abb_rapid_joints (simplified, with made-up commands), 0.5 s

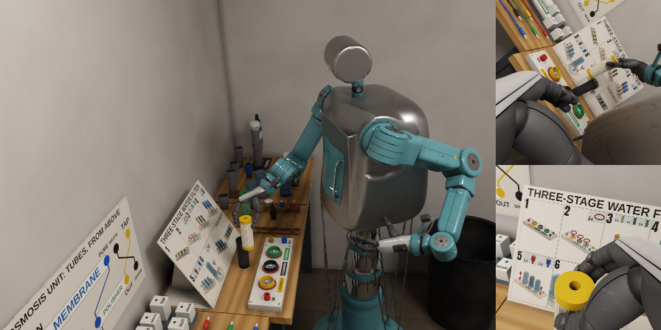R joints 33 5 -60 109 -10 -88 100, 450 60 218, 26 51 -82, 89 -45 1, 35, tips 15 22 124, 24 71 125, 7 73 125. L joints -66 -13 37 121 118 -82 -12, 63 202 218, 24 -97 3, -91 -22 34, 96, tips 15 12 123, 21 -106 124, 4 -106 125. Torso joints 420. Base. Camera 556 1287 1017, -10 -90 -42, -98 15 -9
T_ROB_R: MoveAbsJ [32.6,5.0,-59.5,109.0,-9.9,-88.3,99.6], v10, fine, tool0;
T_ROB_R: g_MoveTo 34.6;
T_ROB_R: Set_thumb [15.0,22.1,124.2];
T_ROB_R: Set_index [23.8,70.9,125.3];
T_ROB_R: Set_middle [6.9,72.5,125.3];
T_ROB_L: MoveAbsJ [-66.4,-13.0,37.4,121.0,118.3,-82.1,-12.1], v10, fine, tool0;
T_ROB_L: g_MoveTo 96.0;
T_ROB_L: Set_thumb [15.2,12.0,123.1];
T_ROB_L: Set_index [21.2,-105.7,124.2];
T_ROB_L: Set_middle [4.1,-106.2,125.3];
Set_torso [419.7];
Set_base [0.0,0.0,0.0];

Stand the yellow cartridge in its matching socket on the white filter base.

T_ROB_R: MoveAbsJ [34.1,-2.4,-72.7,93.7,-12.7,-78.7,109.0], v300, fine, tool0;
T_ROB_R: g_MoveTo 19.6;
T_ROB_R: Set_thumb [17.1,48.1,116.3];
T_ROB_R: Set_index [21.8,58.2,122.3];
T_ROB_R: Set_middle [6.4,59.2,121.2];
T_ROB_L: MoveAbsJ [-66.4,-13.0,37.4,121.0,118.2,-82.1,-12.1], v10, fine, tool0;
T_ROB_L: Set_thumb [15.1,11.9,123.1];
